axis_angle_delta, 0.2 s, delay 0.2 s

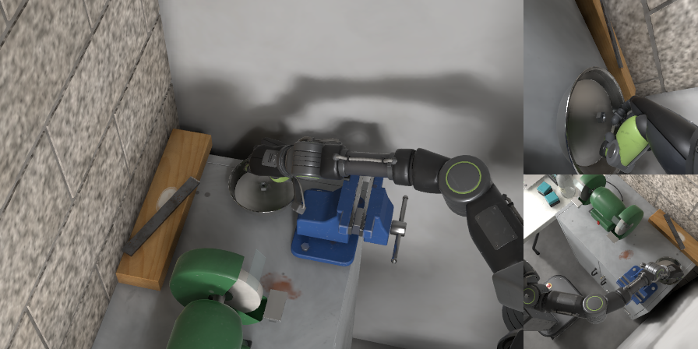R 609 -483 923, -4 -42 -91, 99 -12 1, 10, tips 18 32 97, 21 66 97, 7 50 61, -12 47 56, -26 46 51. Camera 305 592 2421, 17 -57 -80, -97 -24 -3

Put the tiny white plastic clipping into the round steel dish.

position: -2.0 2.7 5.6; rotation: 0.42 -0.79 0.44 10.4; gripper: 2.0; thumb: 0.0 -0.9 0.0; index: -0.1 1.0 0.0; middle: 0.0 0.0 0.4; ring: 0.0 -0.1 0.3; little: 0.0 -0.1 0.2
